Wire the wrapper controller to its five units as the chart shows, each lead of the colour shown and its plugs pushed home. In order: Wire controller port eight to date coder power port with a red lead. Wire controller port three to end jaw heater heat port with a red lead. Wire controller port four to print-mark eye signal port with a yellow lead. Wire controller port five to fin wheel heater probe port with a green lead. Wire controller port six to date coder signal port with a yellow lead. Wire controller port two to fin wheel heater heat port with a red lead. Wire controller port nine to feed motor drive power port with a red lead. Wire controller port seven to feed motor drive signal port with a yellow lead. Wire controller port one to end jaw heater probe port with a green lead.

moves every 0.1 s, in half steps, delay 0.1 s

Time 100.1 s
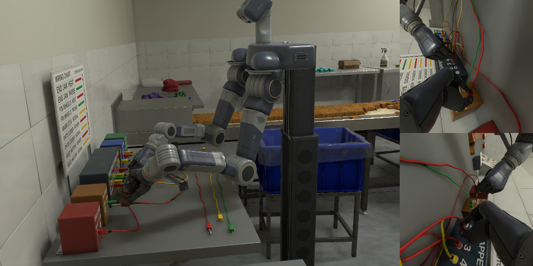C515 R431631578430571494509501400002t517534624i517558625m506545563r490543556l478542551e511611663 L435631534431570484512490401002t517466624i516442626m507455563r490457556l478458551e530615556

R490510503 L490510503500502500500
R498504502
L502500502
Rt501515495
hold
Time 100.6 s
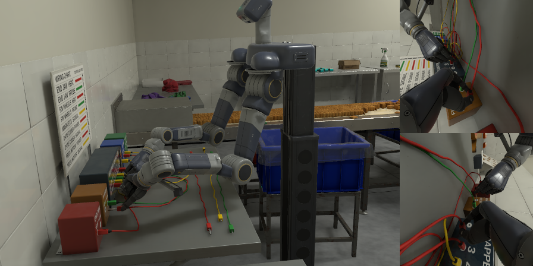C515 R428634577430571493509500400002t517534624i517558625m506545563r490543556l478542551e510610663 L432634534430570486510490401002t518466624i516442626m507455563r490457556l478458551e528614555

hold
Lt500486496i503516494
hold
R502498504
hold
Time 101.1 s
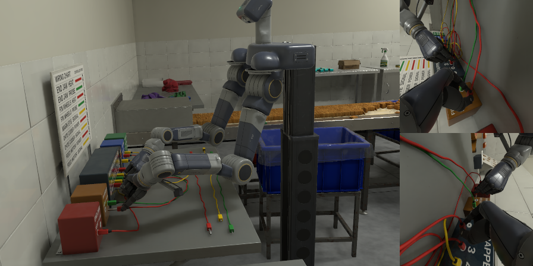C515 R428634577430571493509500400002t517534624i517558625m506545563r490543556l478542551e510610663 L432634534430570486510490401002t517466624i516442626m507455563r490457556l478458551e528614555

R502498504
hold
hold
R500498502500498500500 L500496502498502500500
R498496500 L498496502498506500500
R496496500500498502500 L496498502500508502500
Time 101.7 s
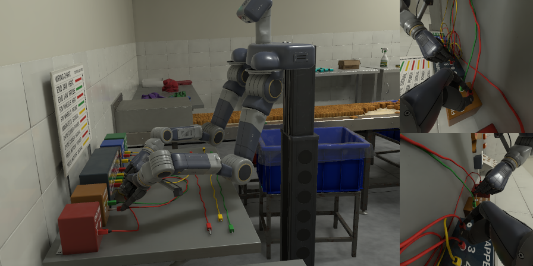C515 R428634577430571493510500401002t517534624i517558625m506545563r490543556l478542551e510610663 L432634534430570486509489401002t517466624i516442626m507455563r490457556l478458551e528614555

R494496499500498502500 L496498500500508502500
R492496499 L494496499
R490496501500498500500 L492496501500502500500
R488498501 L488496503
R484498501 L482498500
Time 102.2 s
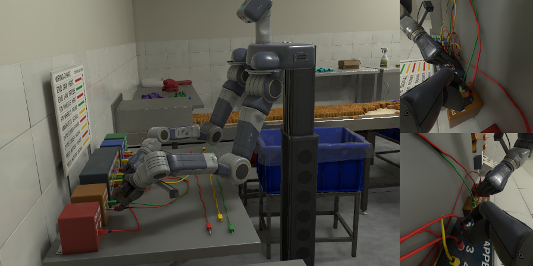C515 R425634576430570492512500401002t517534624i517558625m506545563r490543556l478542551e508609662 L430634534429570490504490401002t517466624i516442626m507455563r490457556l478458551e525612553

R480498500 L480498498
R482498502 L482498500
R486498503 L486496501t499486495
hold
hold
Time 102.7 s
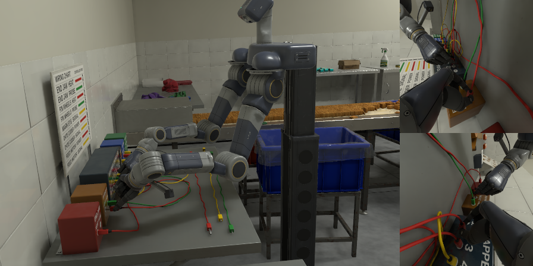C515 R422634576430571492512500401002t517534624i517557625m506545563r490543556l478542551e505607661 L426634533429570490504490401002t517466624i517442626m507455563r490457556l478458551e522610551

hold
L498496500500500502500
R498498504t501520493i503479491m500500501l500499501 Lt499481493i503522491l500500501
Rt502531486i505469483r500500501 L496498502500502502500t502470486i506532483m500500501r500500501
R496500504500498502500t503534484i507467481 Lt502467484i506534480
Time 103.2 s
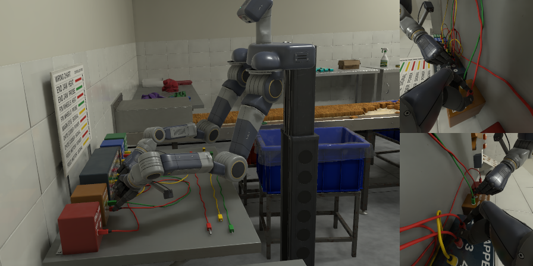C515 R421634576430571492512500401002t517534624i516557625m506545563r490543556l478542551e504606661 L426634533429570491503490401002t517466624i518443626m507455563r490457556l478458551e522610551

R492498503i507467481l501500500 L494498499500502500500t502467484i505535480
R488498503m500500499r500500499 L488498499498502500500m500500499r500500499
R480498504498498500500 L480496498498502500500l501500499
R474498504500496500500 L474498496500504502500
R465498505500492502500 L467498493500508502500
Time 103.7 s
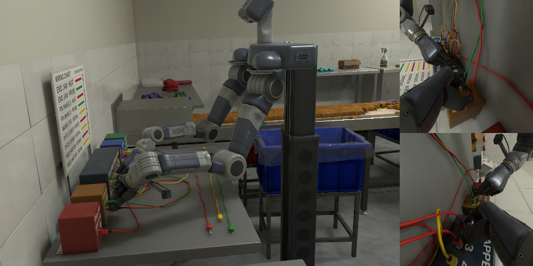C515 R420634576430571490515500401001t518535624i516557625m506545563r490543556l478541551e503606661 L425634533430571493500490400001t518465624i516443626m507455563r490457556l478458551e520608550

R463500505 L465498493498506502500
R466500503500508502500 L474500498498492502500
R480500502500516500500 L484496501500484504500
R484500505498508502500 L484496499500494504500
R483500507498496502500 L482496494498504502500
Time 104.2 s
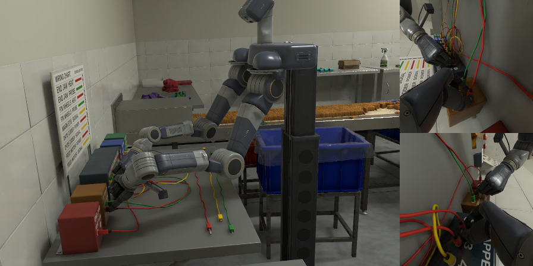C515 R418634575430571491513500401001t520534624i516556624m506545562r490543556l478541551e501603659 L422634533430570492502490400001t519465624i516443626m507455563r490457556l478458551e518607549

Rt500535483i506469483 L482496496498504502500
R483500507500500502500
hold
hold
R489500505t499524491i503478490 L490498497t500478491i504524489
R498500504t500506498i501495498 L498498500t500495498i501506498
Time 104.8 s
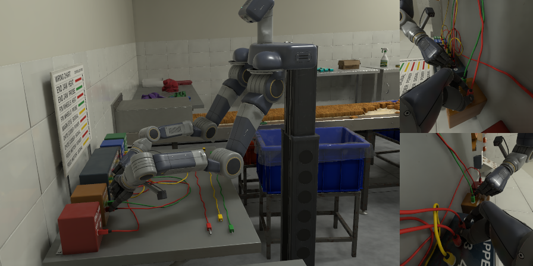C515 R418634576430571489516500401001t520534624i517556625m506545562r490543556l478541551e501603660 L422634533430571494499490400001t519465624i516443626m507455563r490457556l478458551e517606548

R502500504t500499500i499501500 L500496500t500501500i500499500
R504498504t500498500i499502500 L502496502t500502500i499498500
R504496502t500497500i499502500 L504496502t499503500i499497500
R506492503t499495500i499504500m500500501r500500501l500500501 L508490503t499505500i499495500m500500501r500500501l500500501
R517474508t497495500i499505500m500499505r500498504l500500503 L518474506500496500500t497505500i499495499m500501505r500500503l500502504
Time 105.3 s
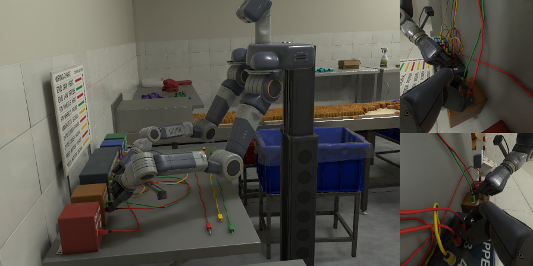C515 R417634576430570490515500401006t520531624i517560625m506545562r490543556l478541551e502604661 L422634533429570493500490401006t519468624i516439626m507455563r490457556l478458551e518607549

R527460516500504500500t496497500i499504500m500499504r500499503l500499503 L530462507500490500500t497503501m500501504r500501503l501503504
R530468529500510500500t496499500m500499507r500498506l501498505 L534468505502478502500i500498500m499501507r500502506l500501504
R526482543500516500500t497500500l500499503 L534482503502470502500m499499504r500501504l500500502
R527492555500520500500m500501504r500500504l500500503 L532492501502466502500t499499500m500499504r500500504l500500502
R527496561500522500500t499501500m500500502r500500502l500500502 L528494499502464502500m500500502r499500503l500500502
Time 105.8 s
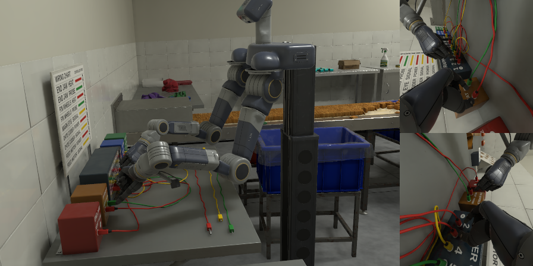C515 R423627582429570494508500400012t516527624i516565625m506543570r490540562l478540556e507609664 L429627533430570483515491402012t516472625i515434626m506456570r490459562l478460556e526613554

R527496561500522500500m500500502r500500502 L528494499502464502500m500500502
R527496559500522500500m500500502 L530496499500464502500m500500502r500500502l500500502
R527496557500520500500m500500502r500500502l501500501 L530496499500464502500m500500502
R525496556500520500500r500500501 L530494501502464502500r500501501
R525496556502522500500 L530494499502464502500m500501501l501500501
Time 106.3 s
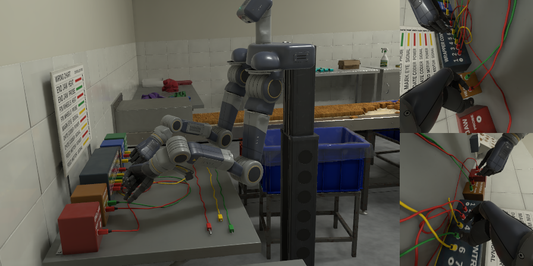C515 R431626600430570509486499401011t515528624i515565625m506543573r490540566l479540559e519616670 L438626531440569458551493414012t515472624i515434626m506456573r490459565l478460559e537619563

R525496556502522500500 L528496499502464502500
R525496554500520500500 L528496497502462502500
R525496556500520500500 L530496497500462502500
R527496561500522500500 L532496497500464502500
R526496563500524500500 L534496497502464502500
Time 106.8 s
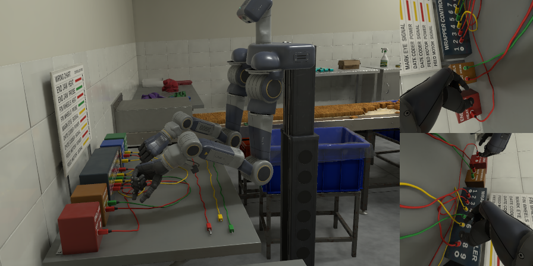C515 R438625616433570523467499406011t515528624i515565625m506543574r490540566l479540559e530620675 L447625529457568441578495438011t515472624i515434626m506457574r490460566l479460559e547622571

R528496565502524500500 L537498495502462502500
R532496569502526500500 L537500495502462502500
R535498577500528500500 L541500494502464502500
R537500584500530500500 L547500492502464502500
R540504588500532498500 L551504493502466500500
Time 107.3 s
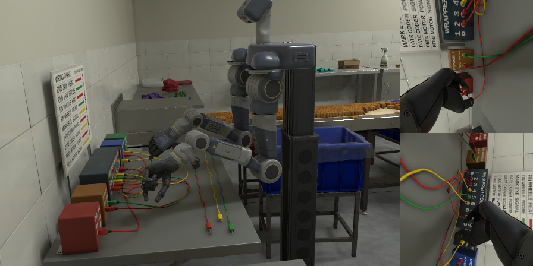C515 R447624636441570539444499417011t515528624i515565625m506543574r490540566l479540559e543622680 L458625527479569431595498469011t515472624i515434626m506457574r490460566l479460559e556622576

R544508590500534498500 L551506491500468500500
R544510590502534500500 L553506489500472502500
R544512590502534500500 L553508491502476502500
R544514590500534500500 L555510491500482500500
R544514590500534500500 L555512491500486500500
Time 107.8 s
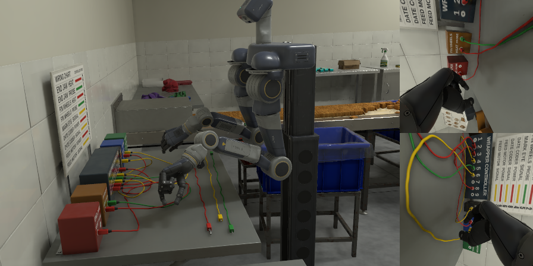C515 R460627662457571556421500439011t515528624i515565625m506543574r490540566l479540559e560621686 L473627524497570429600500495011t515472624i515434626m506457574r490460566l479460559e566621579

R546514591502532500500 L555514491500488500500
R546516591502532500500 L557514489500490500500
R544516590500534500500 L559516489500492500500
R544516590500534500500 L559516491500492500500
R544516590500532498500 L557514491500492500500
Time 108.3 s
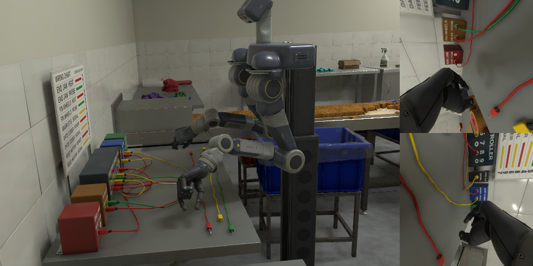C515 R472632688476571567406499467011t515528624i515565625m506543574r490540566l479540559e578615688 L489632521504570429600500505011t515472624i515434626m506457574r490460566l479460559e579618586

R542514586500530500500 L553514489500492500500
R534510567502524500500 L543512492500494500500
R522506546502518500500 L531508495500496500500
R512504527500510500500 L518504498
R505502512500504500500 L508502499
